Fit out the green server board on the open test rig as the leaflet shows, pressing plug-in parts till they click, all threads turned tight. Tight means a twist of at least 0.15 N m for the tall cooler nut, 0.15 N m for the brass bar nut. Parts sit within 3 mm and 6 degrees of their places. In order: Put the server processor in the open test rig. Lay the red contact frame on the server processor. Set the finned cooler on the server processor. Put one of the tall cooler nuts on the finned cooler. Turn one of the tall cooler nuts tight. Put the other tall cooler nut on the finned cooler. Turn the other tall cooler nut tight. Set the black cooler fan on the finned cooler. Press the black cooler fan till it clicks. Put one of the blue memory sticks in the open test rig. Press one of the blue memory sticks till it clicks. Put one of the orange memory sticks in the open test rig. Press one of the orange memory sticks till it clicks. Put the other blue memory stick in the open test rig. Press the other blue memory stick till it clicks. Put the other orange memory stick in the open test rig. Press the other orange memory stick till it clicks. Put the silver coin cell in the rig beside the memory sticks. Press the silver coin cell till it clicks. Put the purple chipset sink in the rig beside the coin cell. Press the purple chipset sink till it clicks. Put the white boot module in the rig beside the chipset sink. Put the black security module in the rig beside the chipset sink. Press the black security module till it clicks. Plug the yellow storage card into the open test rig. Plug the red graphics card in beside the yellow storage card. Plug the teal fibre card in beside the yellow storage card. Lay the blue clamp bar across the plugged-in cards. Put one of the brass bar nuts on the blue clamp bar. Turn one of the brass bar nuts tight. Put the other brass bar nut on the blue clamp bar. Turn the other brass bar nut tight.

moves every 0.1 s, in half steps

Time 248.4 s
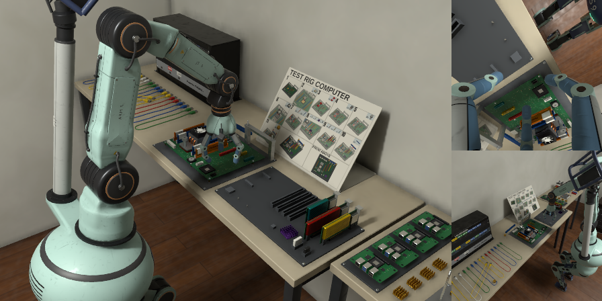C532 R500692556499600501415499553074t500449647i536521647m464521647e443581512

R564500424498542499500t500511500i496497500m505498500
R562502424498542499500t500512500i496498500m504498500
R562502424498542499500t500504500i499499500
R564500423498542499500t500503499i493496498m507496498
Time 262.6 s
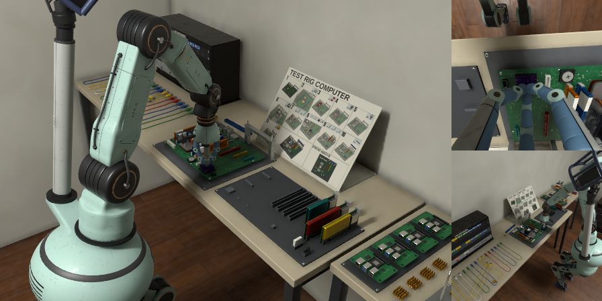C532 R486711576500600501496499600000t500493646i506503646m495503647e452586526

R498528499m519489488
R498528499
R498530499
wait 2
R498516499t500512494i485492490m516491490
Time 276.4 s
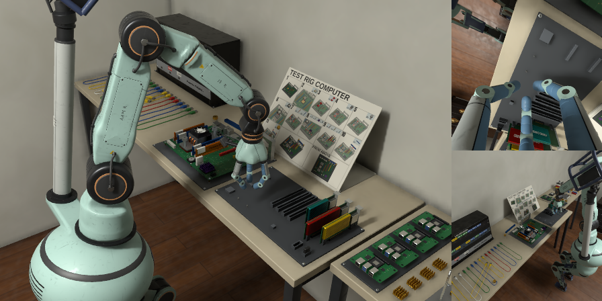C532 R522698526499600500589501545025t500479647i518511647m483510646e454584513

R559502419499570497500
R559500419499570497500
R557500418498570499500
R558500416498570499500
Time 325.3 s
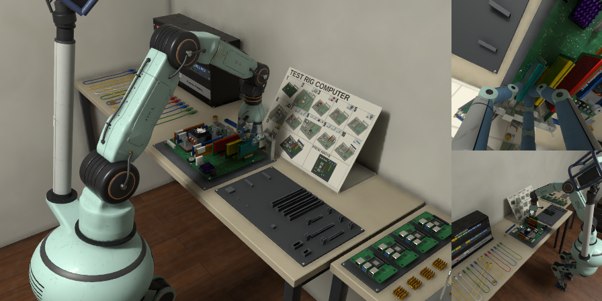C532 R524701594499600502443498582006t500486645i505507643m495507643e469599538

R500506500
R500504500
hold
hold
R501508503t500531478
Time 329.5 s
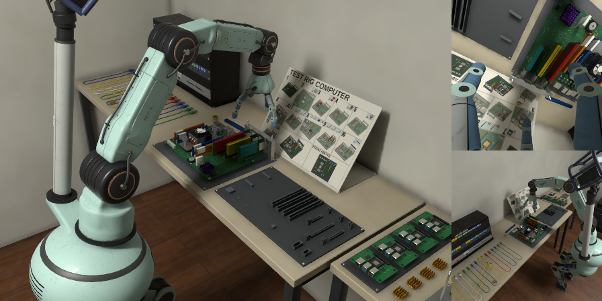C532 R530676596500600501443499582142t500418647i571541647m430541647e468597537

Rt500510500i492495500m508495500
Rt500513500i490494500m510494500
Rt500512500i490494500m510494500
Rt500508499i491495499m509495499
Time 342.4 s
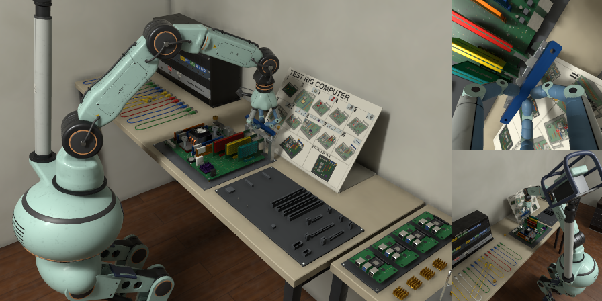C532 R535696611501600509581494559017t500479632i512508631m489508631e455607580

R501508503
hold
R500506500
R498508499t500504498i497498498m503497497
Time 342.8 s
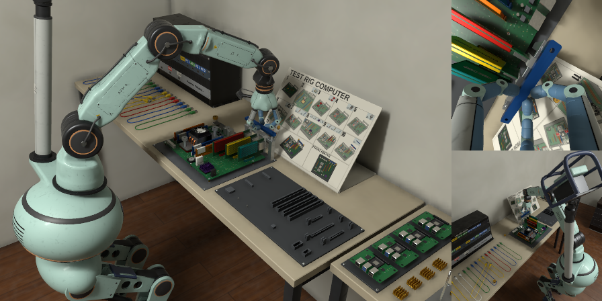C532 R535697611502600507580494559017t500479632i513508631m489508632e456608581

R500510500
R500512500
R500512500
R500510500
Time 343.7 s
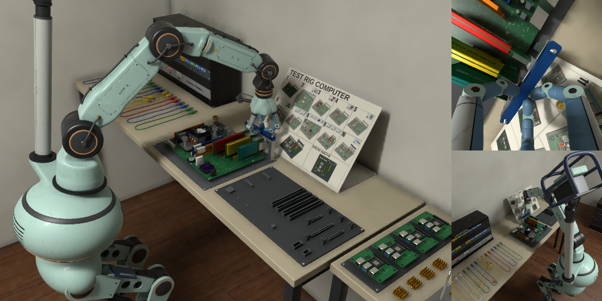C532 R535701611502600508580494559016t500479632i511508630m490508631e457609581

hold
hold
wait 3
Rt500503498i500498499m500498499
Rt500501500i500499500m500499500
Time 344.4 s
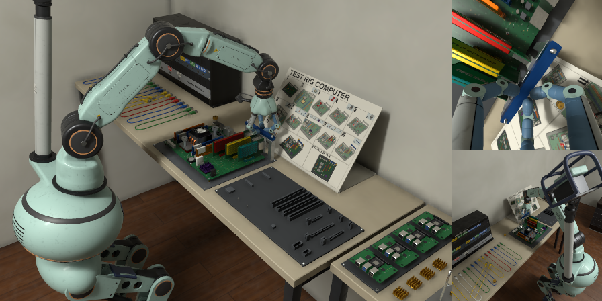C532 R535701611502600508580494559016t500479632i511508631m490508631e457609581

Rt500498500i502501500m498501500
R500498500t500496500i504502500m496502500
R500488500t500494500i508504501m491505500
R500476500497500501500i508503502m490504501
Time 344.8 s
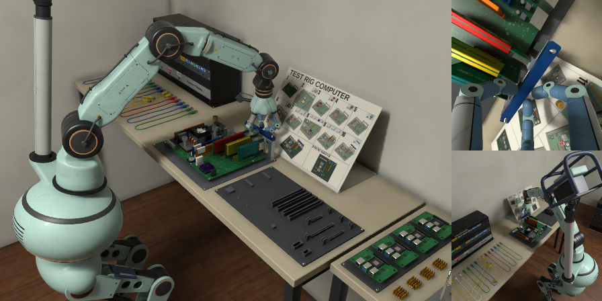C532 R535700611502600507580494559024t500475633i514510631m487510631e456609581

R501466503492500504500t500501500m493502501
R501466503486500504500
R499478502
R500492500496500501500
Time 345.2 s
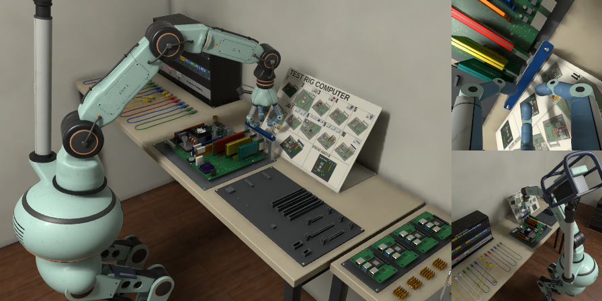C532 R535694612500600501580500560032t500476633i520512632m480512632e456609582

hold
hold
Ri501500501m499500501
Rt500493506i507503506m494503506
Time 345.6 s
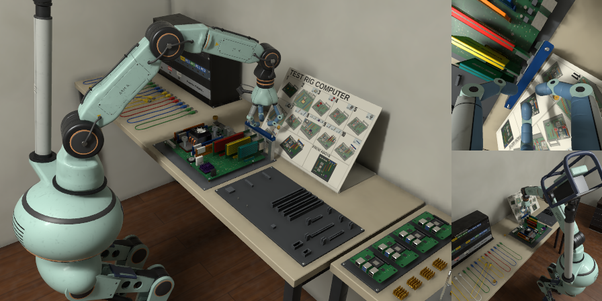C532 R535693611500600500580500560032t500476633i521512633m479512633e457609582

Rt500476514i522512514m478512514
Rt500458515i534520515m466520515
Rt500455508i539523509m460523509
Rt500467501i529517502
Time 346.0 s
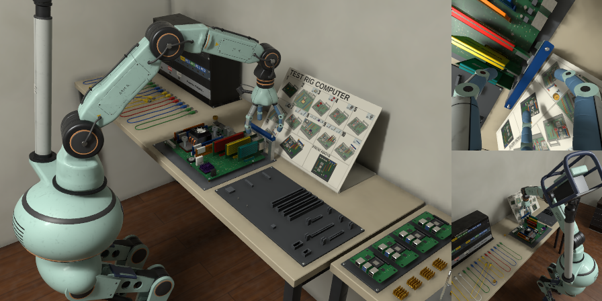C532 R535694611500600500580500560107t500437649i552530649m448530649e457609582

Rt500481498i519511498m481511498
hold
Rt500497499
R497498501t500505499i496497499m504498499
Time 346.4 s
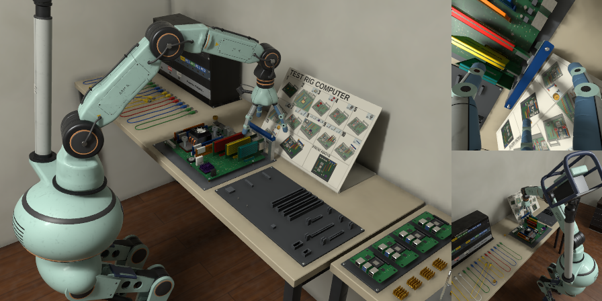C532 R535694611500600500580500559142t500418647i571541647m429541647e457609582

R489488507500494500500t500513500i489494500m511494500
R477480518500488500500t500513499i491495499
R456484529500474500500t500510499i492495499m509495499
R435496541500462500500t500506499i491495499m509495499
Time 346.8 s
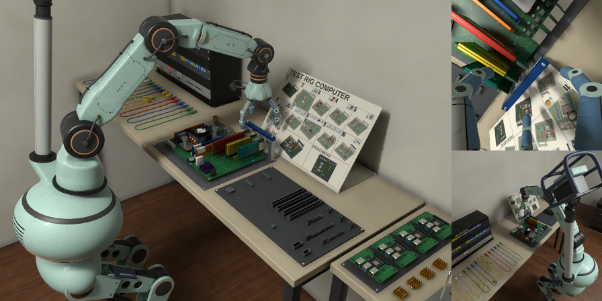C532 R528691616500600500571500570119t500433646i559534647m442534647e452606583

R422500550500454500500t500504500i490495499m509494499
R416500556500448500500t500504501i490494500m510494500
R412498559499446502500t500506500i489494500m511493500
R410498560499446502500t500508500i489493500m511494500
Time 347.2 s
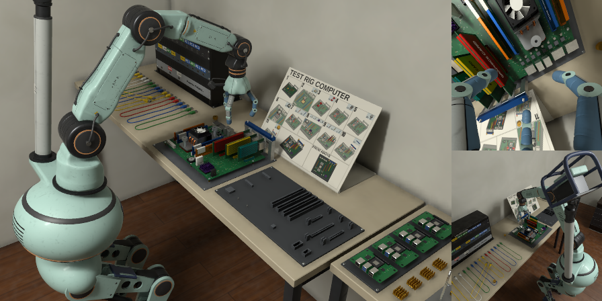C532 R509690628500600500539500592096t500439647i546527646m454526646e442598585

R410500558502446501500t500508500i489494500m511494500
R411500556502446501500t500508500i489494500m511494500
R410500558499446502500t500508500i490494500m510494500
R410500558499446502500t500509500i490494500m510494500
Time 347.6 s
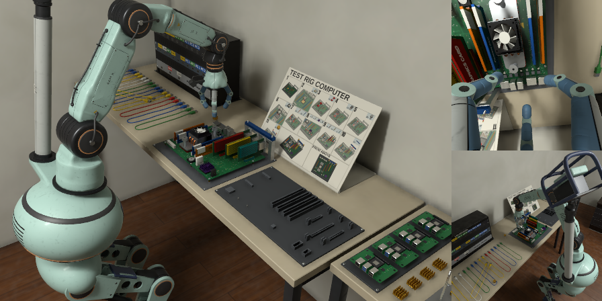C532 R492691639500600500505500600073t500448647i535521646m465520646e432594587

R410500558501446503500t500511500i490494500m510494500
R411500556501446503500t500512500i490494500m510494500
R410498558500446500500t500512500i491495500m508495500
R412500559500446500500t500512500i496498500m504498500
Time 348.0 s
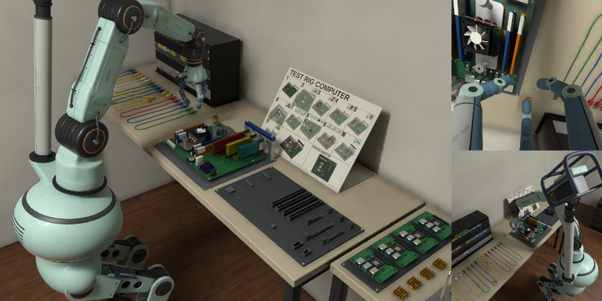C532 R473690651500600500464500593047t500462647i524514647m476514646e425591589

R410500558501446503500t500512500i497498500m503498500
R410500558501446503500t500501499i497498499m503499499
R410500558502446501500t500503499i492495498m508496498
R412500559500446500500t500501500i499500500m501500500
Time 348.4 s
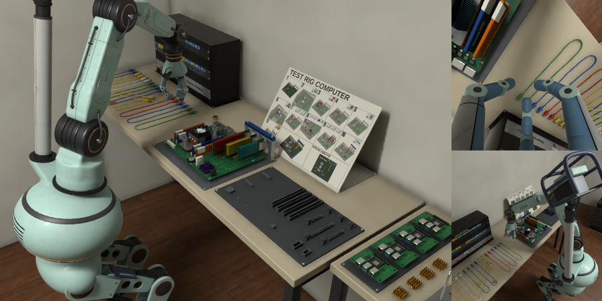C532 R451690665500600500427500568032t500470646i518510646m482511645e421591592

R412500559500446500500t500506499i497498499m503498499
R410500560501446503500t500503500i504502501m497502501
R410500558501446503500t500500501i501500500m499500500
R410500558500446500500t500502500i497498499m503498499
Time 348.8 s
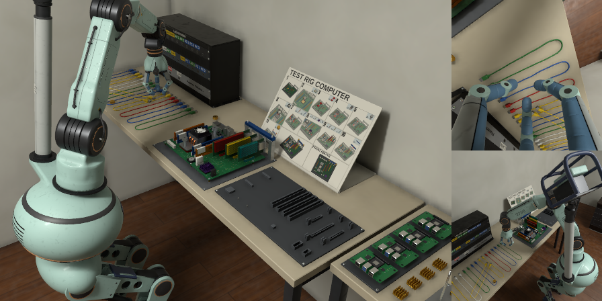C532 R434690676500600500407500538032t500474646i520511646m481511646e416593599

R412500559502446501500t500500501i499500500m500499500
R410500558501446503500t500504499i496498499m504498499
R411500556499446502500t500501500i504502501m496502501
R411500556500446500500
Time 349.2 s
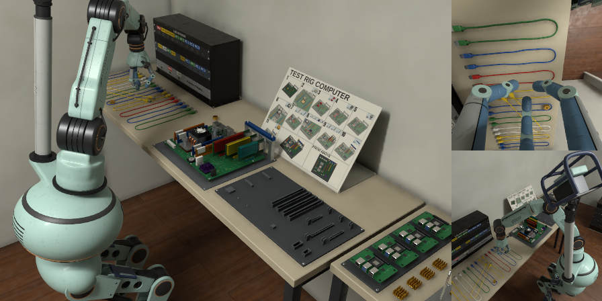C532 R415690689500600500400500498027t500476646i517510645m483510645e410597608

R410500558502446501500
R413500557502448501500m498501501
R412502559502446501500
R410506560501446503500
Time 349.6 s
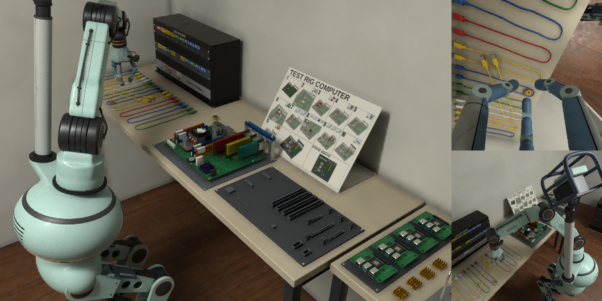C532 R393690703500600500412500453033t500476646i521512646m479512647e402604618

R416520556499450502500
R426538549500456500500
R445556536502472501500
R467568523
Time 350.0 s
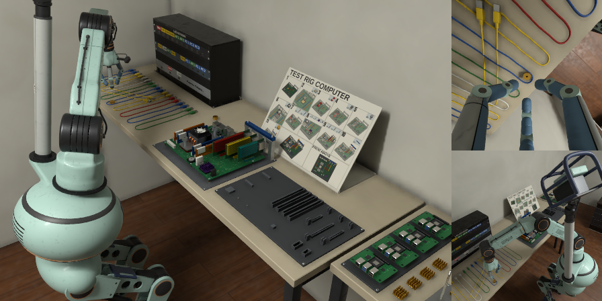C532 R378700712500600500427500432033t500476646i521512646m478512647e394615629

R484564509
R495556503502500501500
R500544500
R500528500
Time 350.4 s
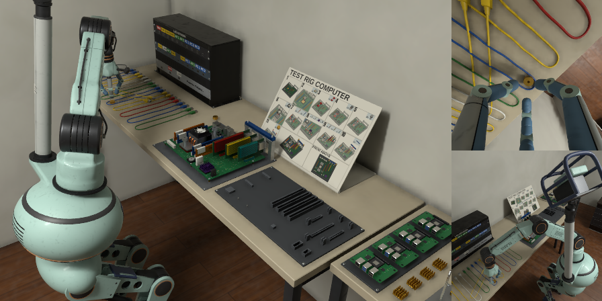C532 R377711713500600501427500432033t500476646i521512646m479512647e393619632

R500516500
hold
hold
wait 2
R501514496
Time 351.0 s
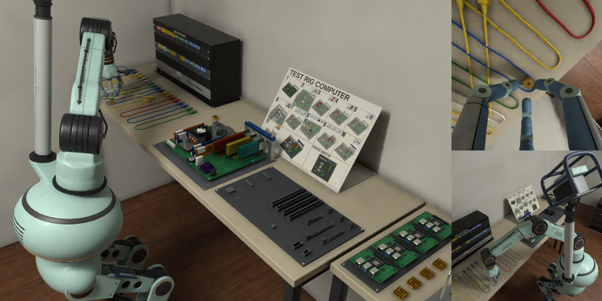C532 R377712713500600501427500432033t500476646i521512646m479512647e393620633

R500526494498500499500
R500530494
R501524498
R502514501
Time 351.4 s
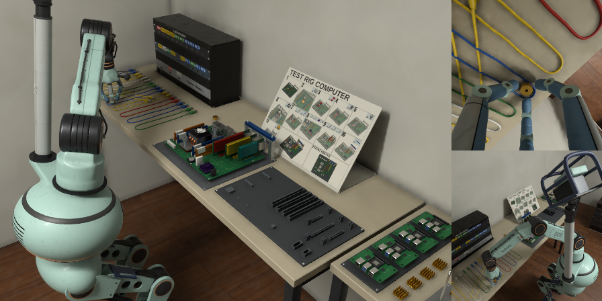C532 R377718712500600500427500432033t500476646i521512646m479512647e393622634

R500504500
hold
hold
Rt500504500i496498500m505498500
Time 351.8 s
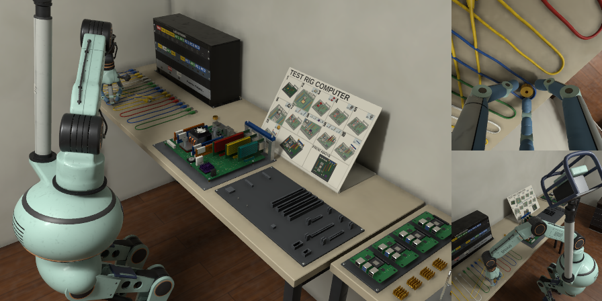C532 R377718712500600500427500432033t500476646i521512646m479512647e393622634

hold
Rt500504500m505497500
Rt500504501i496498501m505497500
Rt500504501m504497500
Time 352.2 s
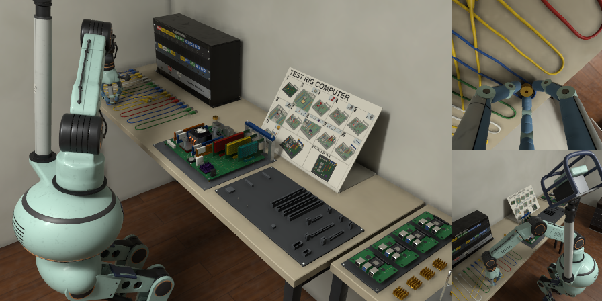C532 R377718712500600500427500432023t500481646i517510646m484510647e393622634

Rt500504500i496498500m505497500
Rt500501500i494497500m501499500
Rt500504499i495497498m504497498
Rt500507497i492495495m508495495
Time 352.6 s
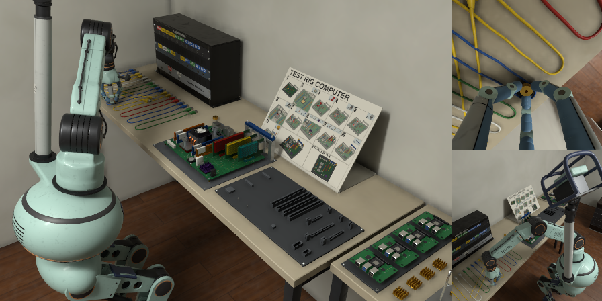C532 R377718712500600500427500432018t500482647i515509648m485508647e393622634

Rt500508496m510495495
Rm509496495
hold
R500498500
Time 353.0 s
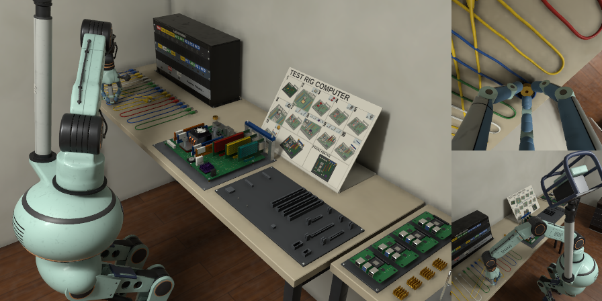C532 R377718712500600500427500432017t500484646i515509646m486508646e393622634

R500484500
R499466502
R499446502502500501500
R502430501
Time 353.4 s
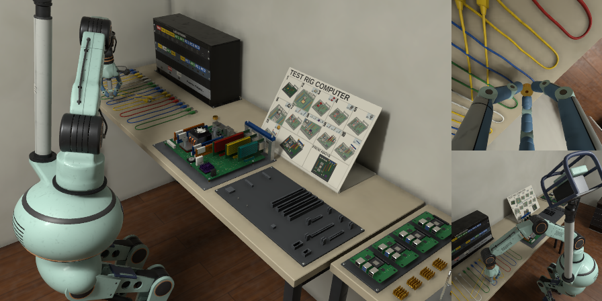C532 R377710712500600501427500432017t500484646i515509646m486508646e393619632

R508412496
R516402491
R537410477498502499500
R562428462498506499500
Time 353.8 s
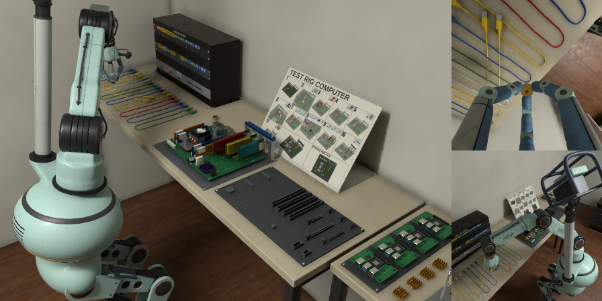C532 R383690709500600501426500433017t500484646i515509646m486508646e395611626

R580458451500508500500
R588482445500510500500
R593494443498510499500
R595498444498510499500t500507497i491494496m509495496
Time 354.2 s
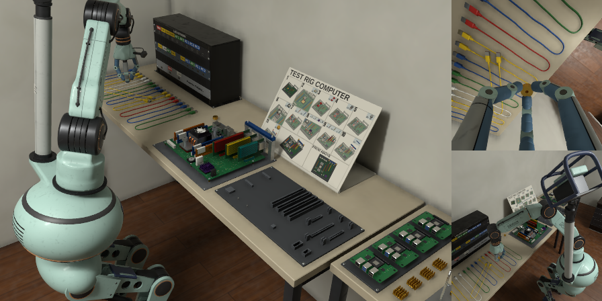C532 R400686699500600501422500437017t500484646i515509646m486508646e404601615

R595500444500510500500t500508497i490494495m510494495
R593500443500510500500t500509496i489493494m511493494
R593500443498510499500
R593500443498510499500t500507497i491494496m510495495
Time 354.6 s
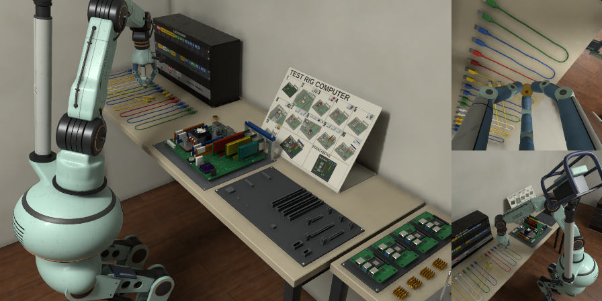C532 R423687685499600501417500444017t500484646i514508646m486508646e412595605

R593500443498510499500t500508496i490494495m511494494
R596500442501510498500t500509496i490493495m512494494
R596500442501510498500t500507497i491494496m510495495
R591500442498510499500t500506497i492495496m509495496
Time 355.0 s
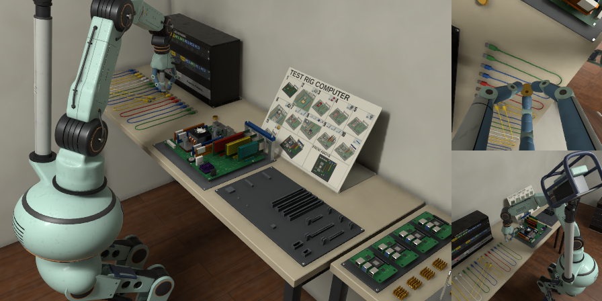C532 R444687673499600501413500451017t500484646i515509647m486508646e418592596

R593500445498510499500t500507497i491494495m510494495
R595500444498510499500t500506497i492495496m509495496
R595498444499510497500t500507497i491494495m510494495
R593500443501510498500i492495496m509495496
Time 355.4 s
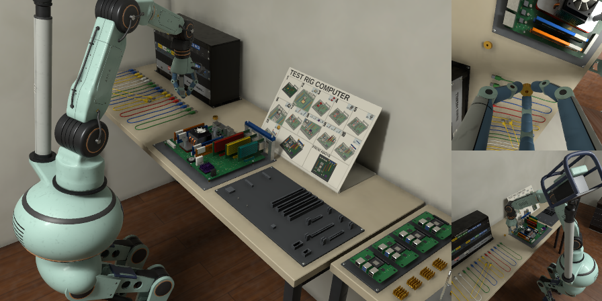C532 R464687661500600501410500457017t500483646i515508646m486508646e423591591

R594500441501510498500i491494496m510495495
R596500442498510499500i492495496m509495495
R593500445498510499500
R593500445498510499500i491494495m510495495
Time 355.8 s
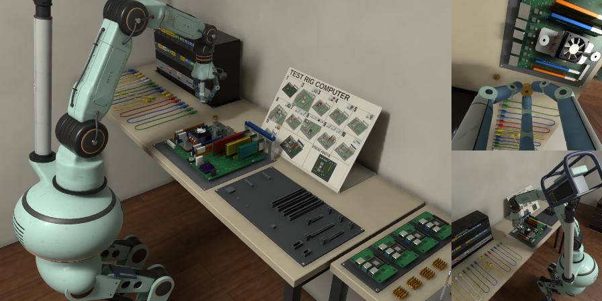C532 R485687648499600501407500464017t500483646i515508647m486508646e429593589

R593500443499510497500i492495496m508495496
R594502441501510498500i491494495m510495495
R593500443501510498500i492495496m508495496
R590500446498510499500
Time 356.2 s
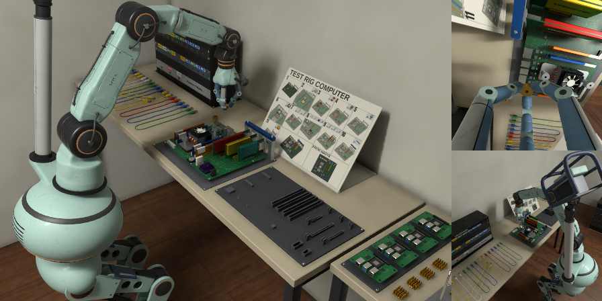C532 R505687636500600501404500472017t500483646i515508647m486508646e437596587

R585500449498508499500t500506497m508496496
R575502454500506500500t500507497m509495496
R564504461501506498500
R548510472499506497500
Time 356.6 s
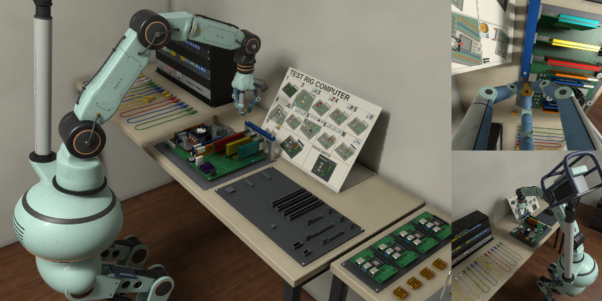C532 R520687627500600501403500476017t500483646i515508647m486508647e446602586

R529518484
R510524495
R503516499
hold
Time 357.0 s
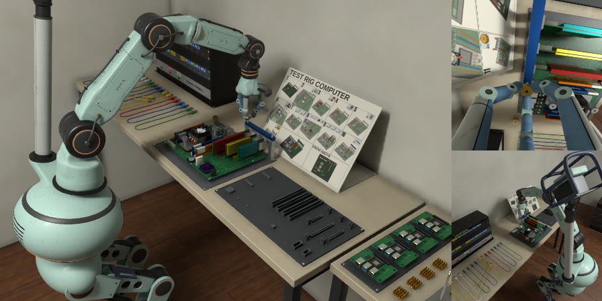C532 R523691625500600500403500477017t500483646i515508647m486508647e449604586

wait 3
R498502499
R498506499
R498508499502500501500
R498506499
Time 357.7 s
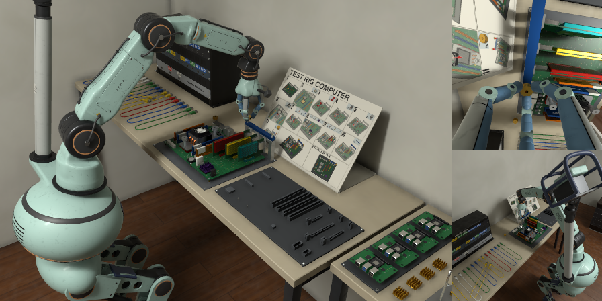C532 R523692625500600501403500477017t500483646i515508647m486508647e449604586

R498504499
R500506500
R500508500
R500510500
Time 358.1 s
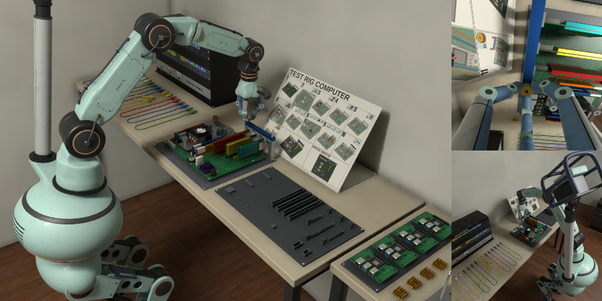C532 R522693625500600501403500477017t500483646i515508646m486508647e449604586

R500508500
R500498500
Rt500508497i492495496m510495495
hold
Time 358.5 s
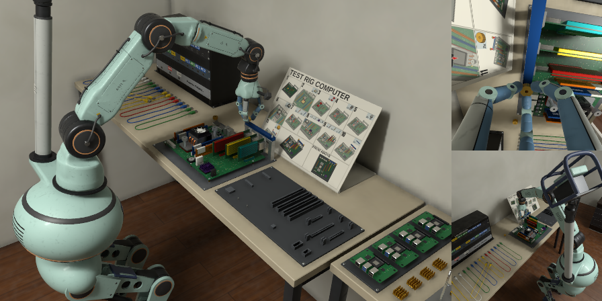C532 R522694625500600501403500477017t500483647i515508646m486508647e449605587

hold
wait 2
R498500499500506500500t500506497i493496497m509496496
R498502499500540500500
R498502499500580500500t500507497
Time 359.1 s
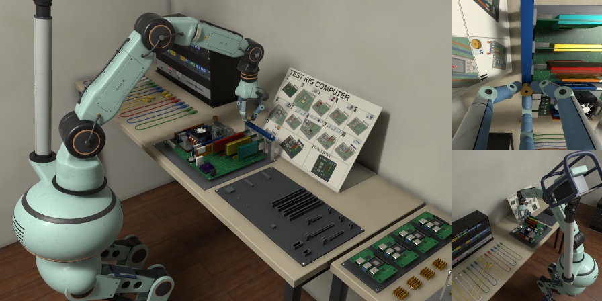C532 R522694625500600501401500489017t500483647i515508646m486508647e449604586

R500502500499602502500t500508497i491496496m510494495
R500504500499608502500t500510496i490495495m511494494
R498504499499606502500m511493494
R498502499500604500500
